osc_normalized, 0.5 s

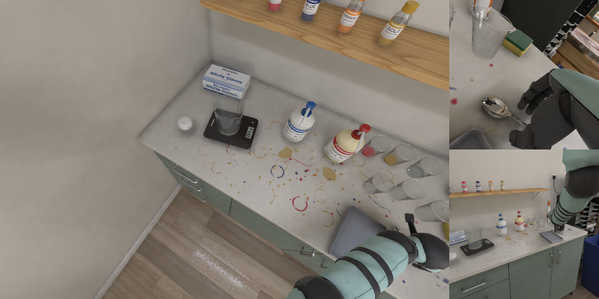R 551 -482 25, 8 3 -100, 30 -95 0, 33, tips 15 23 124, 23 70 125, 5 71 125, -13 71 121, -33 71 110. Base. Camera 254 32 724, 39 23 -89, 52 -86 0

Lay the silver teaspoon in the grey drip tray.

[0.002, 0.000, -0.071, 0.000, 0.000, 0.000, 0.32, 0.000, 0.000, 0.000, 0.000, 0.000, 0.000, 0.000, 0.000, 0.000, 0.000, 0.000, 0.000, 0.000, 0.000, 0.000, 0.000, 0.000, 0.000]
